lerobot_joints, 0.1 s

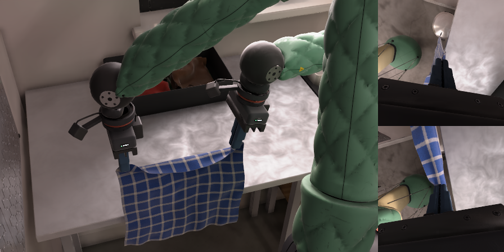R joints 101 -4 -77 108 -78 86 12, 426 343 202, -4 20 -98, 98 21 0, 2. L joints 157 -9 117 131 32 50 20, 376 594 202, -1 0 -100, 98 21 -1, 2. Torso joints 550. Camera -356 519 943, 75 -7 -66, -9 -100 0
{"right_j1.pos": 101.3, "right_j2.pos": -4.2, "right_j3.pos": -77.2, "right_j4.pos": 107.7, "right_j5.pos": -78.4, "right_j6.pos": 86.2, "right_j7.pos": 12.1, "right_grip.pos": 2, "left_j1.pos": 157.5, "left_j2.pos": -8.6, "left_j3.pos": 117.3, "left_j4.pos": 131.3, "left_j5.pos": 31.9, "left_j6.pos": 50.1, "left_j7.pos": 20.1, "left_grip.pos": 2, "t1.pos": 550.3}

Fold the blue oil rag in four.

{"right_j1.pos": 100.4, "right_j2.pos": -4.2, "right_j3.pos": -78.9, "right_j4.pos": 105.4, "right_j5.pos": -79.7, "right_j6.pos": 86.3, "right_j7.pos": 9.4, "right_grip.pos": 2, "left_j1.pos": 155.7, "left_j2.pos": -6.9, "left_j3.pos": 119.8, "left_j4.pos": 129.6, "left_j5.pos": 33.5, "left_j6.pos": 48.5, "left_j7.pos": 21.3, "left_grip.pos": 0, "t1.pos": 550.3}
